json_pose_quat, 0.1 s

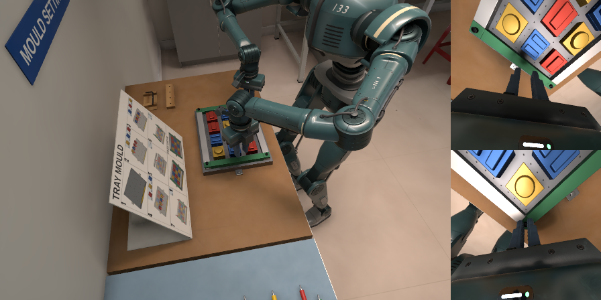R 328 -108 50, 0 1 -100, 68 -73 -1, 8. L 486 143 81, 0 -1 -100, -98 -20 0, 22. Base. Camera 750 720 832, -22 -61 -76, -91 41 -6
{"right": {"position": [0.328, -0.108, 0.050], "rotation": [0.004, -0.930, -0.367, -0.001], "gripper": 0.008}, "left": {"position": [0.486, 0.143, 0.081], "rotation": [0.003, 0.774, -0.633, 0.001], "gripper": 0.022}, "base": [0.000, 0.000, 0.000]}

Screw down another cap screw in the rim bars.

{"right": {"position": [0.328, -0.109, 0.050], "rotation": [-0.001, -0.992, -0.126, 0.001], "gripper": 0.000}, "left": {"position": [0.498, 0.139, 0.081], "rotation": [0.003, 0.884, -0.468, 0.002]}}
